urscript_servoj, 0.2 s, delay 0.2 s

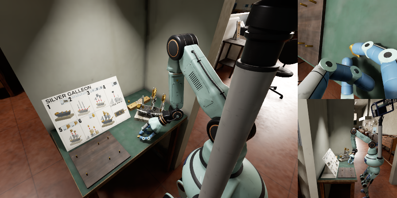R joints 12 44 141 117 57 -13, 356 102 21, 41 66 -63, -33 -54 -78, 26, tips 0 29 102, 15 9 146, -15 9 147. Torso joints 285. Base. Camera -75 465 705, 58 -56 -60, -67 -74 5
servoj([0.2154, 0.7737, 2.4532, 2.0470, 1.0006, -0.2342])
rq_move(208)
set_thumb([0.000, 0.029, 0.102])
set_index([0.015, 0.009, 0.146])
set_middle([-0.015, 0.009, 0.147])
set_torso([0.285])
set_base([0.000, 0.000, 0.0000])

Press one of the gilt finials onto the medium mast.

servoj([0.1529, 0.7803, 2.4686, 2.2047, 0.9992, -0.2342])
set_thumb([0.000, 0.028, 0.101])
set_middle([-0.015, 0.008, 0.147])
set_base([0.000, 0.000, 0.0001])
